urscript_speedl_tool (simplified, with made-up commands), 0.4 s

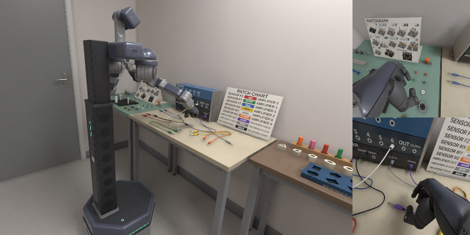R 125 426 1347, -21 91 35, 87 0 50, 12, tips 17 28 106, 17 66 108, 7 44 74, -10 40 66, -21 39 59. L -337 248 1779, 36 90 -25, -23 -18 -96, 11, tips 17 -29 106, 17 -65 108, 7 -44 74, -10 -40 66, -22 -39 59. Base. Camera 496, 2 30 95, 100 -6 0

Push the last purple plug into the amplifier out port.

right: speedl(in_tool([-0.014, 0.001, 0.044, 0.01, 0.00, 0.00]), a=5)
right: rq_move(224)
right: set_thumb([0.000, 0.000, 0.000])
right: set_index([0.000, 0.000, 0.000])
right: set_middle([0.000, 0.000, 0.000])
right: set_ring([0.000, 0.000, 0.000])
right: set_little([0.000, 0.000, 0.000])
left: speedl(in_tool([0.000, 0.000, 0.000, 0.00, 0.00, 0.00]), a=5)
left: rq_move(225)
left: set_thumb([0.000, 0.000, 0.000])
left: set_index([0.000, 0.000, 0.000])
left: set_middle([0.000, 0.000, 0.000])
left: set_ring([0.000, 0.000, 0.000])
left: set_little([0.000, 0.000, 0.000])
set_base([0.000, 0.000, 0.000])
